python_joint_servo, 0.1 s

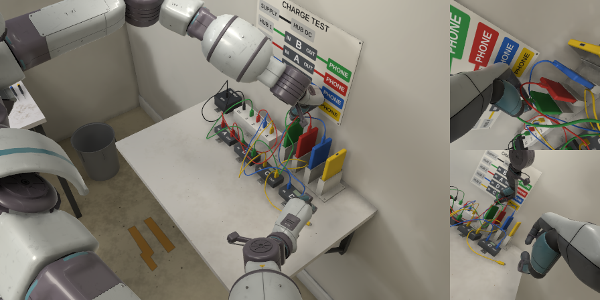R joints 64 79 -89 122 -35 -34 111, 607 -320 950, 55 15 -82, 79 20 57, 10, tips 24 36 133, 26 80 135, 9 54 92. L joints 108 6 -118 73 57 -70 67, 848 -45 1005, 5 43 -90, -100 10 -1, 0, tips 27 -43 153, 25 -70 156, 9 -56 79. Torso joints 543. Base. Camera 73 -696 1882, 41 55 -73, 80 -60 0
right.servo_j([1.120, 1.377, -1.561, 2.137, -0.614, -0.597, 1.944])
right.gripper.move(0.010)
right.move_thumb(0.024, 0.036, 0.133)
right.move_index(0.026, 0.080, 0.135)
right.move_middle(0.009, 0.054, 0.092)
left.servo_j([1.893, 0.109, -2.064, 1.275, 0.993, -1.230, 1.163])
left.gripper.move(0.000)
left.move_thumb(0.027, -0.043, 0.153)
left.move_index(0.025, -0.070, 0.156)
left.move_middle(0.009, -0.056, 0.079)
torso.move(0.543)
base.move(0.000, 0.000, 0.000)

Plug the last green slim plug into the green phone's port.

right.servo_j([1.120, 1.376, -1.561, 2.135, -0.614, -0.596, 1.945])
right.move_thumb(0.024, 0.037, 0.133)
right.move_index(0.026, 0.079, 0.135)
right.move_middle(0.009, 0.055, 0.092)
left.servo_j([1.885, 0.099, -2.064, 1.247, 1.004, -1.232, 1.162])
left.move_thumb(0.028, -0.059, 0.148)
left.move_index(0.027, -0.054, 0.151)
